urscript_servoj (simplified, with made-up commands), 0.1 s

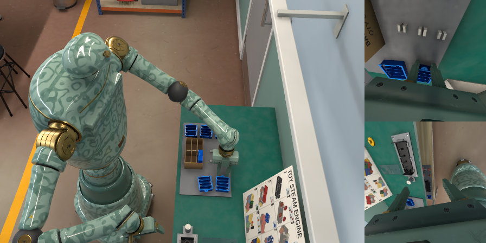R joints 20 75 -25 123 96 -82 -51, 405 -341 961, 27 21 -94, -88 -34 -33, 85. L joints 66 3 -65 34 93 -77 -35, 602 55 829, 7 -33 -94, 98 19 0, 28. Torso joints 370. Base. Camera 641 -751 2234, -17 59 -79, 96 29 1
right: servoj([0.3511, 1.3124, -0.4382, 2.1425, 1.6788, -1.4309, -0.8834])
right: rq_move(58)
left: servoj([1.1467, 0.0605, -1.1349, 0.5997, 1.6315, -1.3484, -0.6037])
left: rq_move(190)
set_torso([0.370])
set_base([0.000, 0.000, 0.0000])

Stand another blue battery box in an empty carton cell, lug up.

left: servoj([1.1477, 0.0531, -1.1359, 0.5910, 1.6278, -1.3428, -0.6056])
set_base([0.000, 0.000, 0.0001])
